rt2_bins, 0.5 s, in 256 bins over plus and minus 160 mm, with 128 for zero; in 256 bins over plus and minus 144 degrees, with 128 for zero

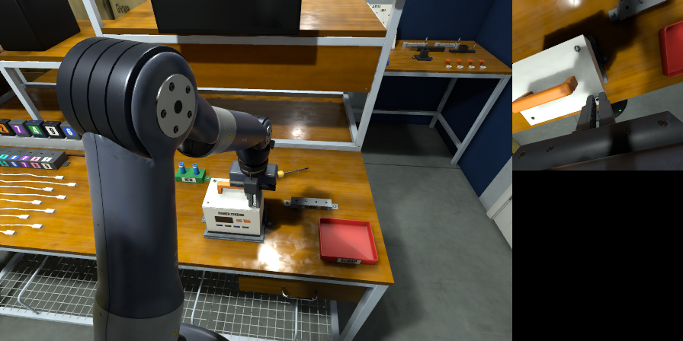R 461 -109 151, -2 0 -100, -4 -100 0, 8. Base. Camera -9 -187 710, 72 11 -68, 13 -99 -3

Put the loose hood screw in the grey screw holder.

0 128 128 128 128 128 161 255 128 128 128
